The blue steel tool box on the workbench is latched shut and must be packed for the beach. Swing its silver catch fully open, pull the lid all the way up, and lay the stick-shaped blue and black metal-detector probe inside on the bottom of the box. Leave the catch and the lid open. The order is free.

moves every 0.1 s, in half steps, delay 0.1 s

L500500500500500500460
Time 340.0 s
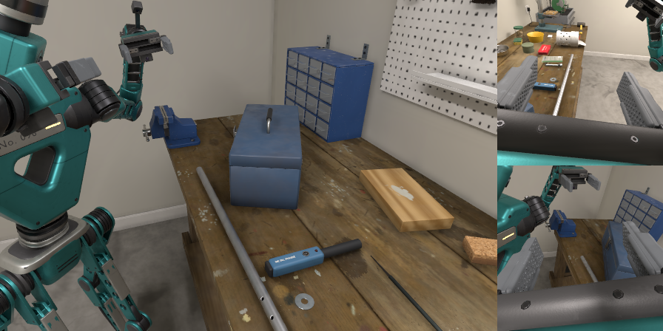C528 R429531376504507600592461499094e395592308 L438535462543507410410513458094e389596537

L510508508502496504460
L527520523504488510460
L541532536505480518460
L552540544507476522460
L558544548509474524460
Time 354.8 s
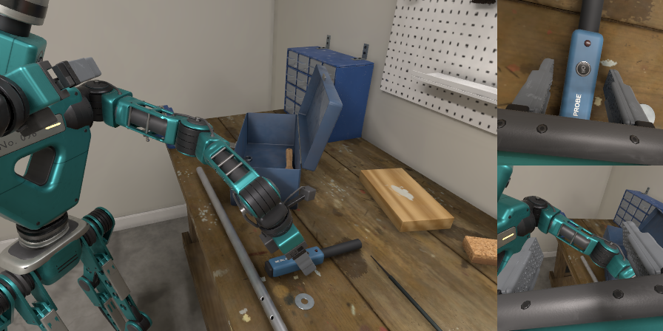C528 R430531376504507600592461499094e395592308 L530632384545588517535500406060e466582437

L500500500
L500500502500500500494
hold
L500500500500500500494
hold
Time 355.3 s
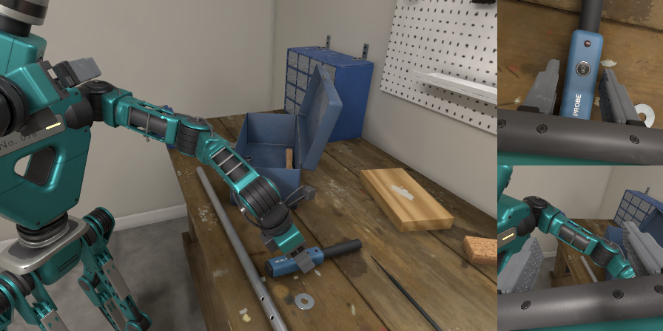C528 R430531376504507600592461499094e395592308 L530632384545588517535500406043e466582437

L500500498500500500494
hold
L500500500500500500494
hold
hold
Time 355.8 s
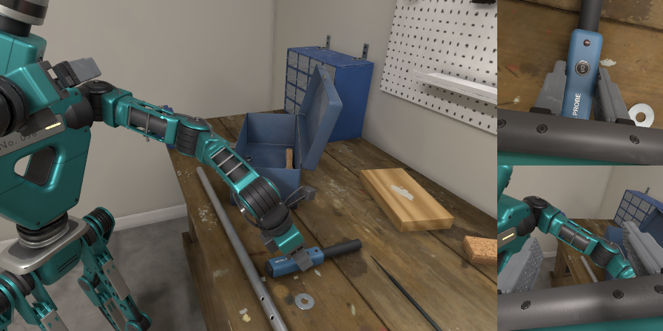C528 R430531376504507600592461499094e395592308 L530632384545588517535500406034e465582437

L500484500500502500500
L502456500500504500494
L502428498500512500500
L500418496500524500500
L500418496500534500500
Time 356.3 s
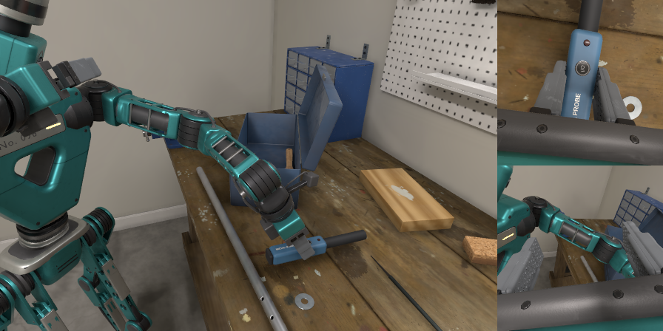C528 R430531376504507600592461499094e395592308 L530621384546588514528500404033e467578439

L502420496500538500500
L500422496500538500500
L500424494500536500500
L500426498500536500500
L500430502500538500500
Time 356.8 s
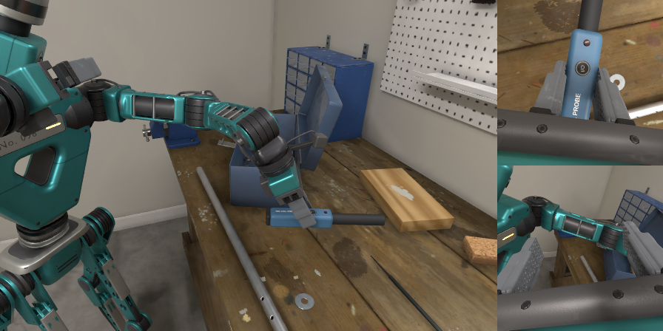C528 R430531376504507600592461499094e395592308 L530600383548588497493500400033e470569447

L498438512500538500500
L495446524500538500500
L493456538500538500500
L492468552500536500500
L491480568498536500500
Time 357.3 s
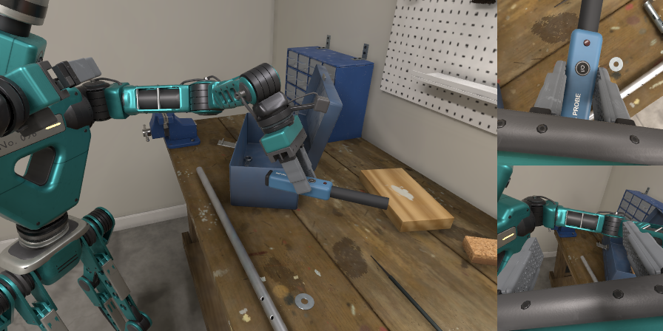C528 R430531376504507600592461499094e395592308 L529585389544588480458500409033e472563459

L489492580500538500500
L487500591500538500500
L486506595500536500500
L486508597500536502500
L486508597500538502500
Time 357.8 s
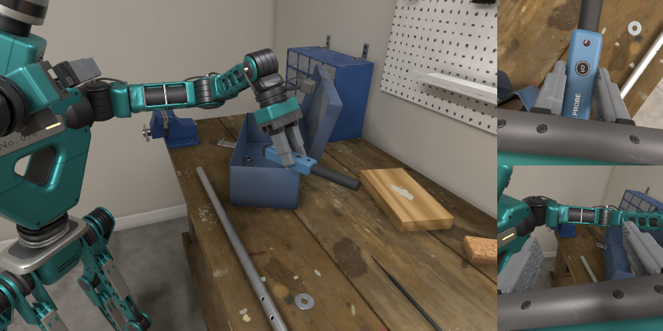C528 R430531376504507600592461499094e395592308 L525584413535587466429500429033e471567485

L486508597500538500500
L486508597500538500500
L486506595500538500500
L486506597500536500500
L484508597500536500500
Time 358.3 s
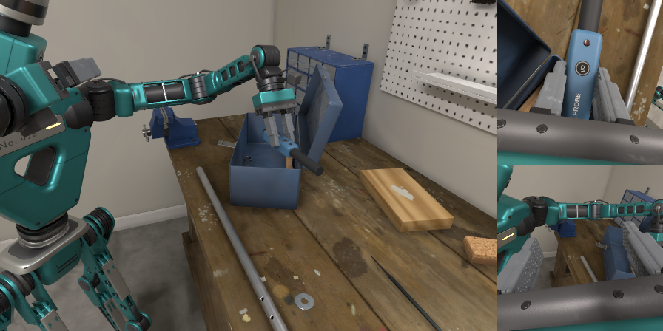C528 R430531376504507600592461499094e395592308 L521586439520587456409500459033e462571506

L484508599500538500500
L486506599502538500500
L486506601502538500500
L484512601500538500500
L484520601500536500500
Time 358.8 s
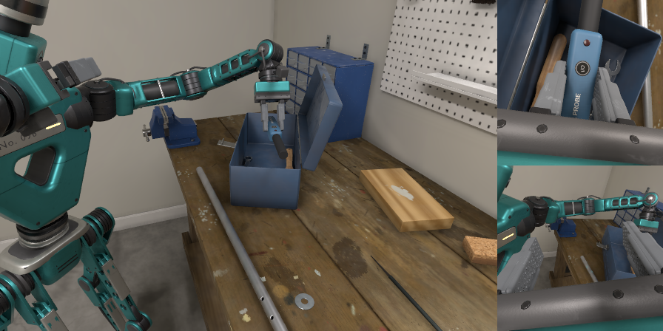C528 R430531376504507600592461499094e395592308 L516588466504588452400500493033e453571518

L487530577500528500500
L494540540500514500500
L499536514502506500500
L500518504
L500502500500500500500
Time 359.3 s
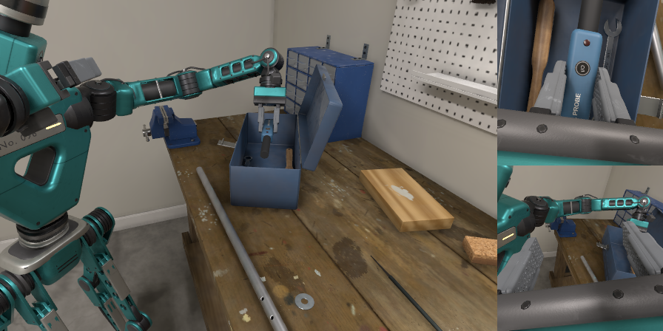C528 R430531376504507600592461499094e395592308 L514597480495588452401500511033e449572522

L500498500
hold
L500512500
L500536500
L500562500
L500580500
